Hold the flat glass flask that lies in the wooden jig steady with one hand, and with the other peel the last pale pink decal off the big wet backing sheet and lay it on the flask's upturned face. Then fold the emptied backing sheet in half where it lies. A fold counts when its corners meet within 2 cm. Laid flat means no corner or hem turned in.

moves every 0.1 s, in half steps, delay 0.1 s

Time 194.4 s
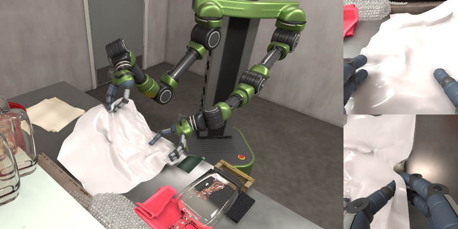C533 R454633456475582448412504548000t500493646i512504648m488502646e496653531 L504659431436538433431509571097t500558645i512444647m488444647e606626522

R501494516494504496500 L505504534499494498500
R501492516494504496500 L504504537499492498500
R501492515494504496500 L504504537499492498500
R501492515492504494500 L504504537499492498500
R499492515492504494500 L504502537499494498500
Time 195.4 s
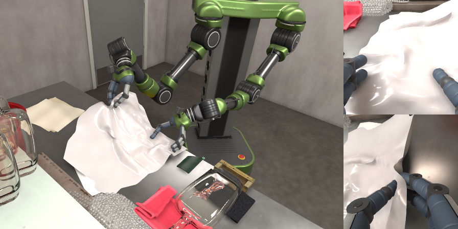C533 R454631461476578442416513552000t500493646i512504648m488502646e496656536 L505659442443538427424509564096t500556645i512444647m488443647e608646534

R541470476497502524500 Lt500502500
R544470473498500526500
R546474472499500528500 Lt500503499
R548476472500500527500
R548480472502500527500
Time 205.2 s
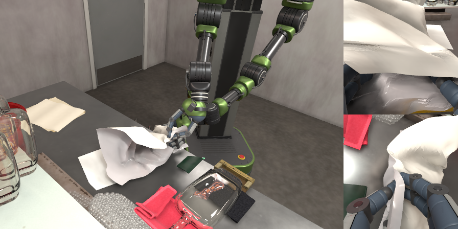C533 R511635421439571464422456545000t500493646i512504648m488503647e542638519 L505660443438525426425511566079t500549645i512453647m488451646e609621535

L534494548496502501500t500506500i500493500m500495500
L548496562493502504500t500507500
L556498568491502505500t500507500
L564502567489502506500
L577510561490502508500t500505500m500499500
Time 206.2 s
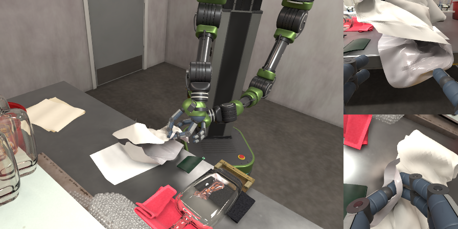C533 R511635421439571464422456545000t500493646i512504648m488503646e542638519 L529662459436517425426512566094t500558646i512447647m488446646e632648556

R503536503504500505500 L617480453506518494500t500497500
R506538504504500507500 L605474449508520491500t500496500
R506540504 L588470452510520491500
R506540504502500506500 L564474464508518491500
R505540503502500506500 L539482479
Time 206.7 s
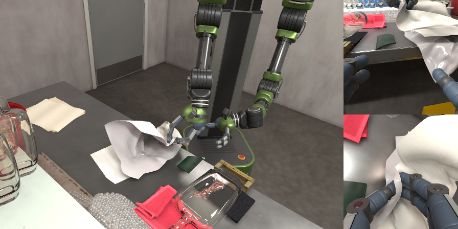C533 R512641422437570465424453544000t500493646i512504648m488503646e543640521 L551659451428522434434512575092t500556645i512447647m488446646e641649552

R503534503502500506500
hold
hold
L501498502
hold
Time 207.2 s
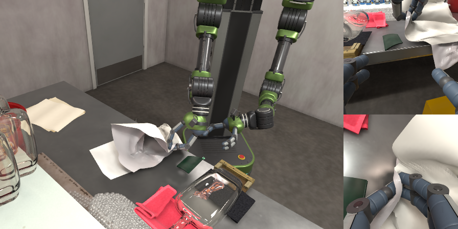C533 R512648422435568466425450543000t500493646i512504648m488503646e544642524 L556657448426525438439512578091t500555645i512447647m488446646e642647548

hold
hold
hold
hold
hold
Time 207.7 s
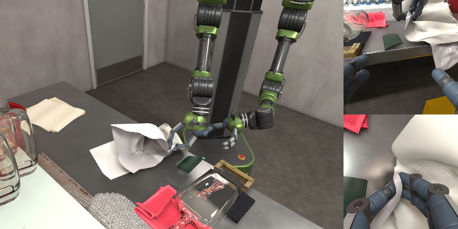C533 R512648422435568466425450543000t500493646i512504648m488503646e544642524 L556657448426525438439512578091t500555645i512447647m488446646e642647548

hold
hold
hold
hold
hold
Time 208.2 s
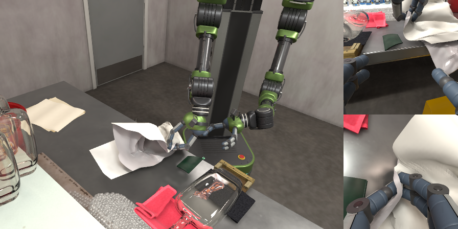C533 R512648422435568466425450543000t500493646i512504648m488503646e544642524 L556657448426525438439512578091t500555645i512447647m488446646e642647548

hold
hold
hold
hold
hold
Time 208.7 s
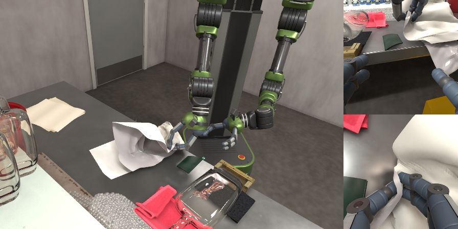C533 R512648422435568466425450543000t500493646i512504648m488503646e544642524 L556657448426525438439512578091t500555645i512447647m488446646e642647548

hold
hold
hold
hold
hold
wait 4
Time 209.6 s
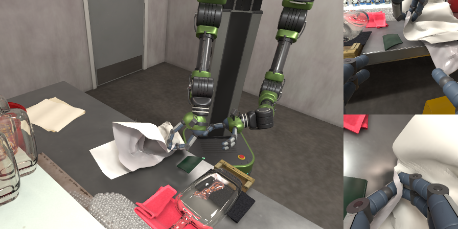C533 R512648422435568466425450543000t500493646i512504648m488503646e544642524 L556657448426525438439512578091t500555645i512447647m488446646e642647548

hold
hold
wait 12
L496504508485502494500t500493500i500506500m500506500
L492510513474506490500t500487500i500512500m500513500
L489514516463508485500t500487500i500512500
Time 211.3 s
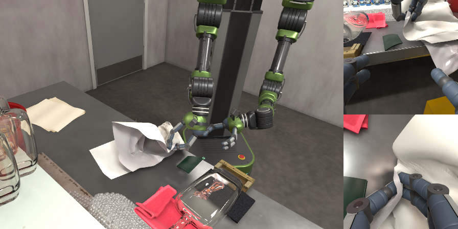C533 R512648422435568466425450543000t500493646i512504648m488503646e544642524 L555658448426524437439515578086t500552645i512449647m488449646e642647548

L487516519461508483500t500487500i500512500m500512500
L487516519458508482500t500488500i500512500m500512500
L487516519458508482500t500498500i500501500m500502500
L487516519458510480500t500495500i500504500m500504500
L487516519458508482500t500496500i500505500m500505500
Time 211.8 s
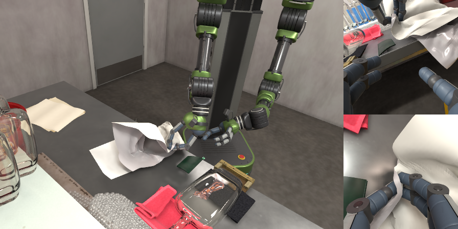C533 R512648422435568466425450543000t500493646i512504648m488503646e544642524 L553661451424515436447543573056t500536645i512463647m488464646e642649552

L487518519458508482500t500496500i500504500m500503500
L487518519458508482500t500498500i500503500m500503500
L487518519458510482500t500498500i500502500m500502500
L489516518458510482500t500494499i500504499m500504499
L489516518460508481500t500498500i500502500m500501500
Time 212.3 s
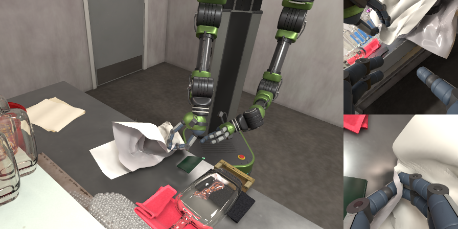C533 R512648422435568466425450543000t500493646i512504648m488503646e544642524 L550665455422506438458569560047t500532645i512468647m488468647e641650555

L487516519458508482500t500501500
L487516519458508482500
L487518519458508482500
L489518518460508481500
L487516519460508481500
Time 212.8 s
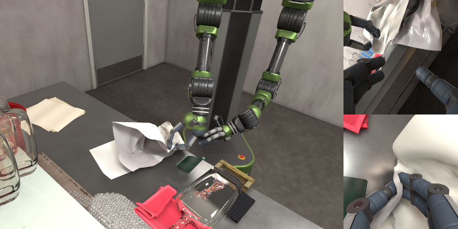C533 R512648422435568466425450543000t500493646i512504648m488503646e544642524 L547668458419499442471588539045t500531645i512469647m488469646e641651558

L487516519458508482500
L487516517458508480500
L487516517458508480500
L484514516460510481500
L483514514463508485500
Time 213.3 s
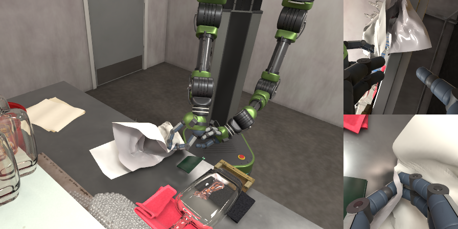C533 R512648422435568466425450543000t500493646i512504648m488503646e544642524 L544672461415494448486598513045t500532645i512469647m488469646e641652561

L479514513468506487500
L464516514478504490500
L448520515
L437518512
L436516510
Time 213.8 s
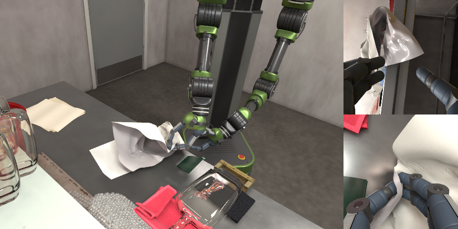C533 R512648422435568466425450543000t500493646i512504648m488503646e544642524 L537675464412492453493600496045t500532645i512469647m488469646e639652561

L454510507
hold
hold
hold
hold
L491508499494500508500t500496500i500505500m500505500
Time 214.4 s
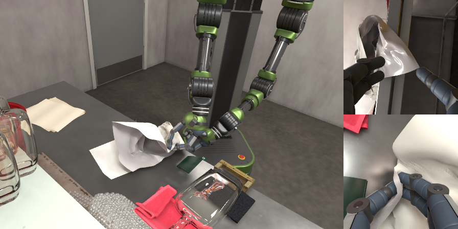C533 R512648422435568466425450543000t500493646i512504648m488503646e544642524 L530677465412492453493600496045t500532645i512469647m488469646e634649558

L482518495489502518500
L474526492487502523500t500496500i500505500m500505500
L473524488488500523500t500500501i500501500m500501500
L472516484492498515500t500496499i500503499m500503499
L469506483t500497500i500502500m500502500
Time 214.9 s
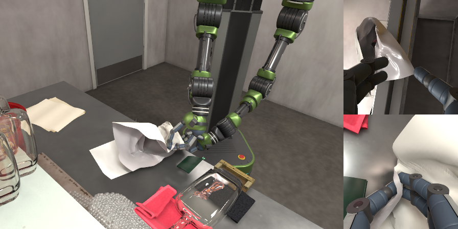C533 R512648422435568466425450543000t500493646i512504648m488503646e544642524 L526681464413480455483598490037t500528645i512474647m488474646e630646554

L467498481i500502500
L467492483
L470482485t500498500i500502500m500502500
L475474489t500500501i500500501m500501500
L482464491t500501500i500499500
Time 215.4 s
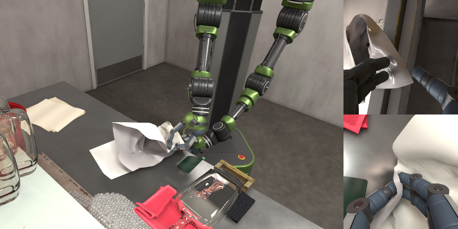C533 R512648422435568466425450543000t500493646i512504648m488503646e544642524 L519681460414476454479597489031t500525645i512476646m488476646e622639547

L487460494t500501500i500499500
L497456497501500496500
L506456500504500492500
L518458503505500490500
L525460505507500489500
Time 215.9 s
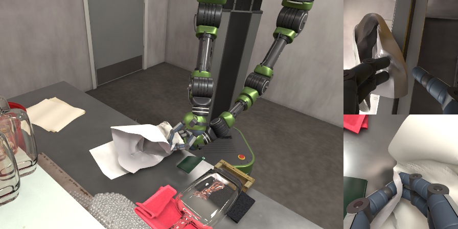C533 R512648422435568466425450543000t500493646i512504648m488503646e544642524 L517674458414478454481598489032t500525645i512476647m488476646e622639547

L527462506506500487500
L528464508506498487500
L530464507506498487500
L530464507506498487500
L527466506506500487500
